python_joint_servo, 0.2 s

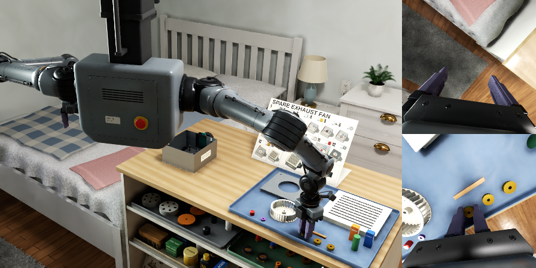R joints 84 135 -126 108 -50 -8 -73, 4 -616 29, 0 0 -100, -74 -67 0, 22. L joints 104 83 -110 128 -84 -3 -46, 331 401 182, 1 0 -100, 0 -100 0, 94. Torso joints 492. Base. Camera -1273 -488 1004, 88 18 -44, 20 -98 2
right.servo_j([1.467, 2.357, -2.201, 1.880, -0.872, -0.131, -1.283])
right.gripper.move(0.022)
left.servo_j([1.809, 1.452, -1.922, 2.233, -1.458, -0.054, -0.800])
left.gripper.move(0.094)
torso.move(0.492)
base.move(0.000, 0.000, 0.000)

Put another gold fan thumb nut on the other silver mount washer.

right.servo_j([1.426, 2.366, -2.117, 1.973, -0.927, -0.144, -1.222])
right.gripper.move(0.000)
left.servo_j([1.806, 1.450, -1.924, 2.230, -1.455, -0.056, -0.803])
torso.move(0.493)
